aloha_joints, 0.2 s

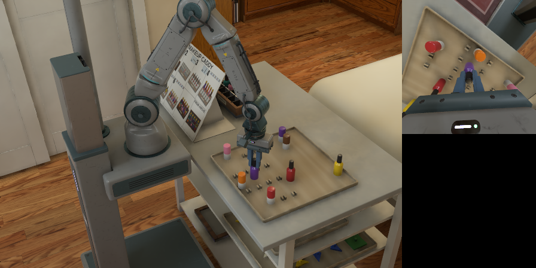R joints 25 25 -17 130 18 26 -95, 365 -240 94, 0 0 -100, -62 78 0, 15. Torso joints 488. Camera -311 -1345 1161, 33 74 -59, 90 -44 -5
[0.443, 0.438, -0.291, 2.271, 0.306, 0.459, -1.653, 0.14, 0.488]

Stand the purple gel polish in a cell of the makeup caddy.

[0.332, 0.324, -0.358, 2.256, 0.224, 0.584, -1.530, 0.00, 0.488]
